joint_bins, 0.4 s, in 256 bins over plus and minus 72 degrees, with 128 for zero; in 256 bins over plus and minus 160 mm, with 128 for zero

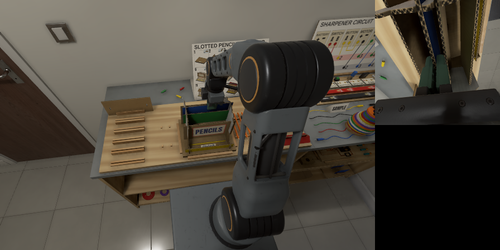R joints 2 18 112 0 50 89, 474 -12 209, 0 0 -100, -100 1 0, 3. Torso joints 586. Base. Head -8 55. Camera 11 156 753, 57 -8 -82, -14 -99 0

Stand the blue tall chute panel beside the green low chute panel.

128 129 129 128 126 128 38 128 128 128 128 128 128
